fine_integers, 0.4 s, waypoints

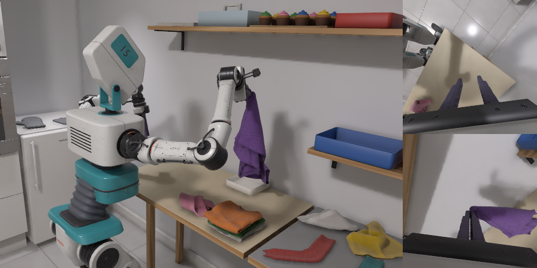R 499 -371 1296, 89 31 -35, -22 -38 -90, 4. L 411 219 989, 14 -14 -98, 72 69 0, 45. Base. Camera -644 -1196 1514, 70 66 -28, 70 -72 4
49851,-37104,129648,-18425,9416,-9944,385,41137,21902,98851,11558,27185,-1108,4546,0,0,0

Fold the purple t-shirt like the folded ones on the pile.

49897,-31133,129966,-18786,8248,-9793,374,41148,21887,98851,11559,27182,-1112,4546,-2,-2,0
